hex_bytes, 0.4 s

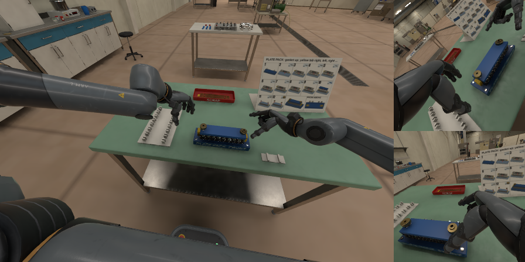R 242 404 386, -67 71 20, 26 -3 96, 70, tips 17 -13 122, 29 103 124, 6 44 79, -13 41 70. L -54 367 401, 4 100 0, -57 2 -82, 70, tips 16 -3 123, 27 -90 125, 6 -90 124, -16 -90 121. Base. Camera 541, 0 75 66, 100 0 0

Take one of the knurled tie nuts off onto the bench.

7CC7FC8C98FB7E184B7038048868137F275E80E8008027E67FF7F67EE80080080080080080044A800800800800800800800800800800800800800800800
